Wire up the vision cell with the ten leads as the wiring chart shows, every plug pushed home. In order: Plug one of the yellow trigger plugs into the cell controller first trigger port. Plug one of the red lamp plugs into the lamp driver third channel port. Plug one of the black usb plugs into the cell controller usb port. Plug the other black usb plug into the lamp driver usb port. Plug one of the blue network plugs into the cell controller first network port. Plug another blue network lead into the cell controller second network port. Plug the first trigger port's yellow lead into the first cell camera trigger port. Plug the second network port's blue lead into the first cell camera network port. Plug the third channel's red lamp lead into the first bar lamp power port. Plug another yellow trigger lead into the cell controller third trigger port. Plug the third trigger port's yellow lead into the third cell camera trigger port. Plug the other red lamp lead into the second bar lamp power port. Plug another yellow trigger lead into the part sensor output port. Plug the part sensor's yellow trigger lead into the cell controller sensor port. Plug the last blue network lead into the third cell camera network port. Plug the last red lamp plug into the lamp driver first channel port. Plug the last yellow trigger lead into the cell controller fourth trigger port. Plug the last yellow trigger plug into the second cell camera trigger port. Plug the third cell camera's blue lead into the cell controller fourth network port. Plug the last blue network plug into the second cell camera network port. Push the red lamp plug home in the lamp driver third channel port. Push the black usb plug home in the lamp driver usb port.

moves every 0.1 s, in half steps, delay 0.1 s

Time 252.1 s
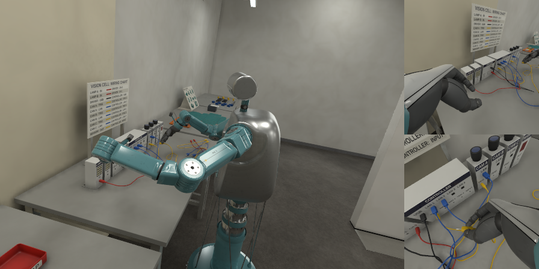C518 R455636610462563432465558574000t514537624i519557625m506545563e542622653 L432612472536574556584500446012t515472625i515434625m506457574e503593429

R459512529487534494500t508532484
R459518525485534495500
R459524517485534495500
R460530512486534497500
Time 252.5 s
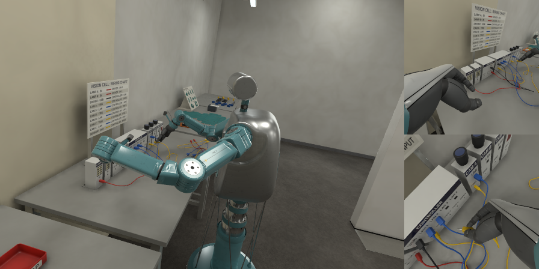C518 R446639616448558437487567573000t514537624i516557625m506545563e538623649 L432612472536574556584500446012t515472625i515434625m506457574e503593429

R461534506486534500500
R464540500486534500500
R468542492486534500500
R472540487486532500500
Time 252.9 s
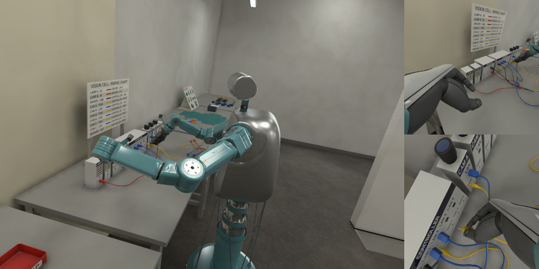C518 R437646618434552446505575566000t515537624i516557625m506545563e534626642 L432612472536574556584500446012t515472625i515434625m506457574e503593429

R478538485487528502500
R482536483491520501500t506527488i505475488m500500499
R486534483496514501500t505520492i503482492m500501498e495508482
R489526483t505515495i502487495
